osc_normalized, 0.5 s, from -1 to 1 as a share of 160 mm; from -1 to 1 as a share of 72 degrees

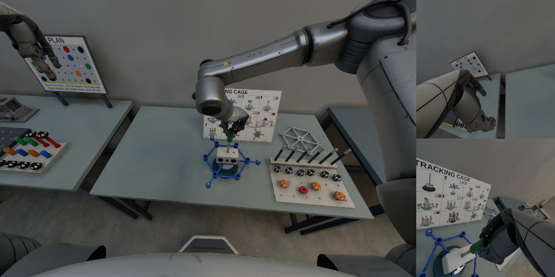R 524 -75 1063, -2 -3 -100, 60 -80 1, 15, tips 16 33 134, 26 65 135, 7 64 135, -11 46 61. L 503 419 1312, 0 0 -100, -87 -49 0, 35, tips 13 -16 134, 16 -87 136, 7 -47 80, -11 -43 71. Base. Camera 132 5 1486, 64 2 -77, 3 -100 0

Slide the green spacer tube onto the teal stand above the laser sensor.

[0.002, -0.002, -0.389, -0.002, 0.002, 0.000, 0.99, 0.000, 0.000, 0.000, 0.000, 0.000, 0.000, 0.000, 0.000, 0.000, 0.000, 0.000, 0.000, 0.000, 0.000, 0.000, 0.000, 0.000, 0.000, 0.33, 0.000, 0.000, 0.000, 0.000, 0.000, 0.000, 0.000, 0.000, 0.000, 0.000, 0.000, 0.000, 0.000, 0.000, 0.000]
